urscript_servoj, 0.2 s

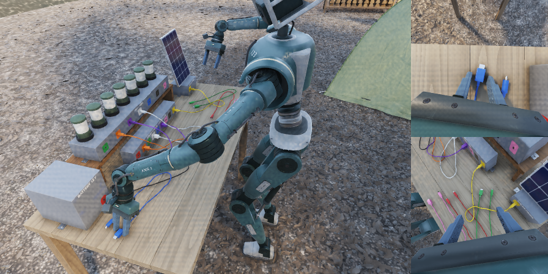R joints 105 83 -104 114 109 -68 -38, 416 -311 227, 20 43 -88, 91 -42 0, 75. L joints 65 68 -92 60 70 -58 80, 452 647 15, 8 37 -93, 98 -22 0, 34. Torso joints 420. Base. Camera -26 1058 813, 27 -75 -61, -95 -31 -5
servoj([1.8403, 1.4478, -1.8123, 1.9824, 1.9074, -1.1797, -0.6602]) # right
rq_move(82) # right
servoj([1.1371, 1.1831, -1.6045, 1.0399, 1.2299, -1.0091, 1.4031]) # left
rq_move(176) # left
set_torso([0.420])
set_base([0.000, 0.000, 0.0000])

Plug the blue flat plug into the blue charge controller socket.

servoj([1.8407, 1.4445, -1.8119, 1.9814, 1.9072, -1.1805, -0.6575]) # right
servoj([1.1318, 1.1730, -1.6042, 1.0213, 1.2422, -1.0072, 1.3899]) # left
rq_move(255) # left
set_base([0.000, 0.000, 0.0001])
